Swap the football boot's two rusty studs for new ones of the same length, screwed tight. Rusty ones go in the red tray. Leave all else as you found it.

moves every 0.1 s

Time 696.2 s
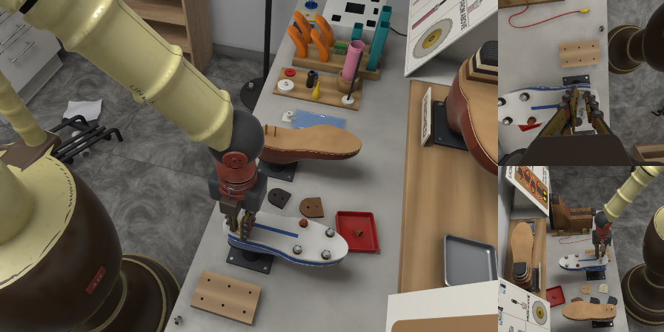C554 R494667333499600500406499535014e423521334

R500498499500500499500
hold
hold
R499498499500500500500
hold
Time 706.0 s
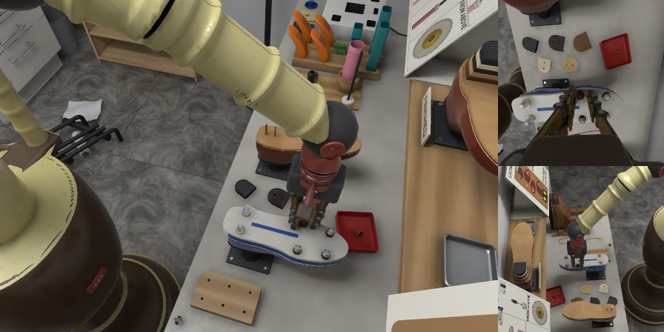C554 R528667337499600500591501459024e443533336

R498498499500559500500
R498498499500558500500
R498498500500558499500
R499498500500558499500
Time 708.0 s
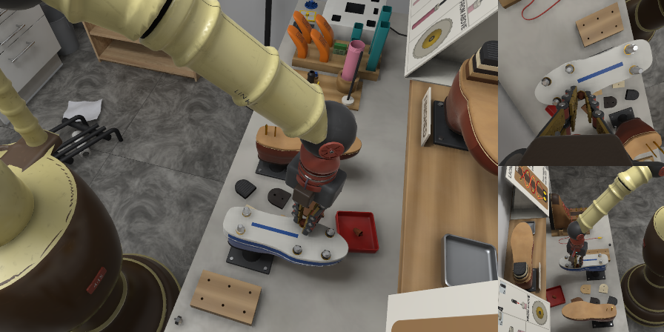C554 R527667337499600500415499553016e443533336

R499498499500444500500
R499498499500442499494
R499498499500441500500
R499498499500441500500
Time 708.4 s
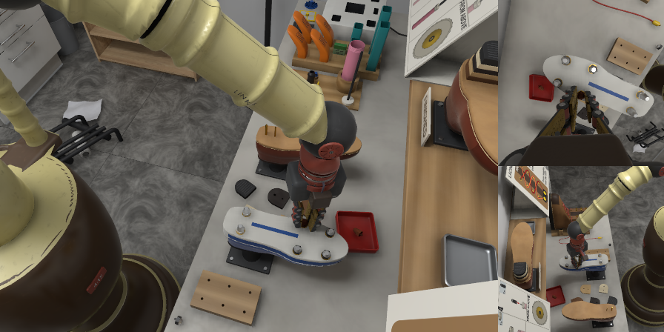C554 R527667337500600500403500475015e443533336

R499498499500442500500
R499498499500442499500
R499498499500442500500
R499498499500442500500
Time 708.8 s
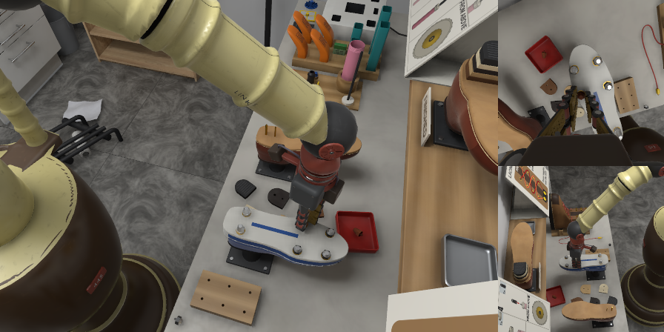C554 R528667337499600501451500413015e443533335

R499498499500442500500
R499498499500441499500
R499498499499441499500
R499498499499442499500
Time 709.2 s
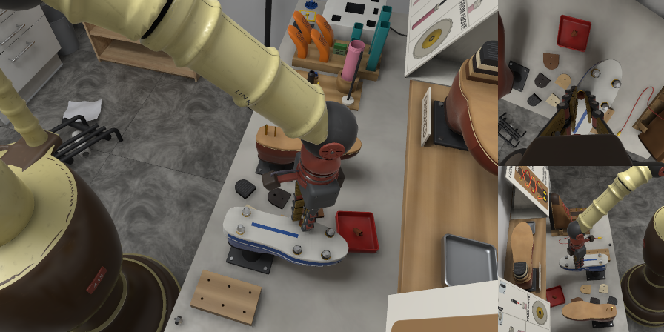C554 R527667337499600500530500405015e443533335

R499498499500442499500
R499498499500442500500
R499498499500441499500
R499498499499441499500
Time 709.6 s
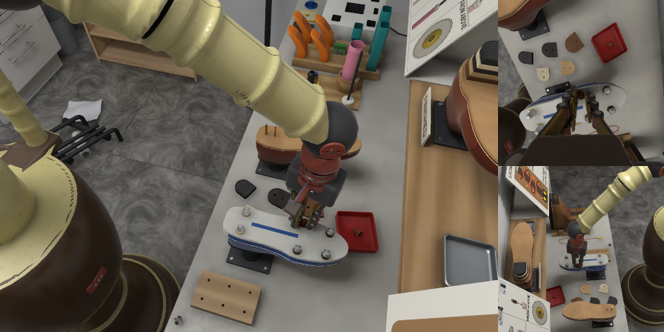C554 R527667337500600501590501456015e443533335

R499498499500442499500
R499497499500442500500
R499497499500442500500
R499497499499442499500
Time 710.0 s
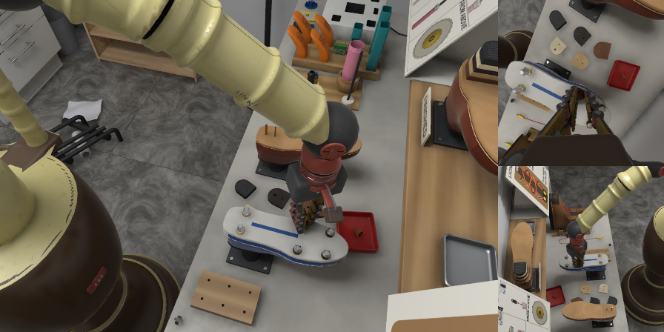C554 R527667337499600501594501535015e443533335

R499497499500441499500
R499497499500441499500
R499497499500442499500
R499497499500446499514
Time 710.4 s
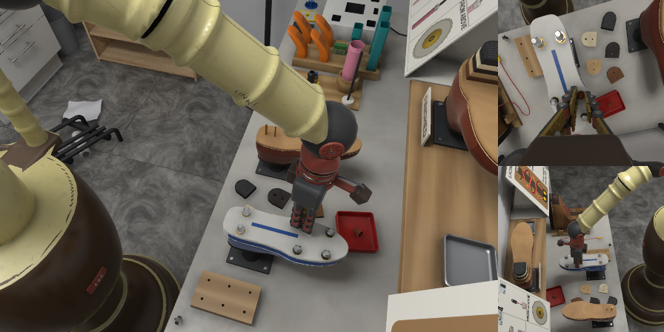C554 R527667337499600500539500592015e443533336

R500497499500464499509
hold
hold
R498499500500500500500
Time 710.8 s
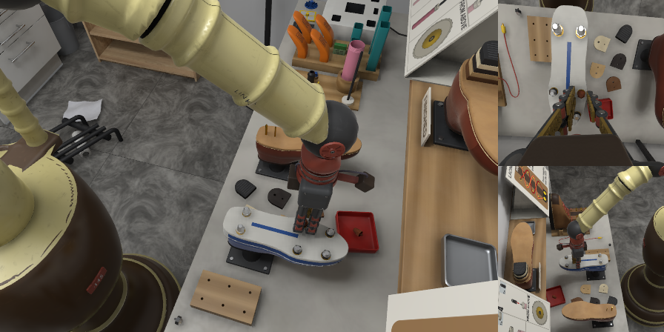C554 R528667337500600500518500598024e443533335

hold
hold
R498498499
R498498499
hold
